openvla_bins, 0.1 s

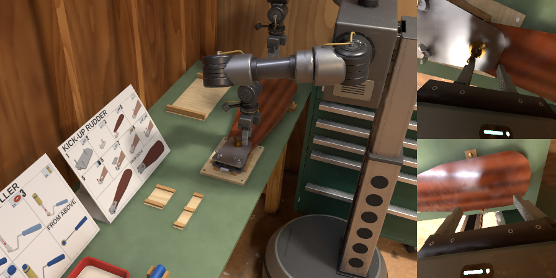R 279 -341 2023, -1 81 59, 33 -56 77, 110. L 145 -4 1788, -1 81 59, 31 -56 77, 47. Base. Camera 1124, 0 -81 -59

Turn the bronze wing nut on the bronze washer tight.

128 128 128 128 128 128 255 120 128 127 128 125 126 111 128 128 128
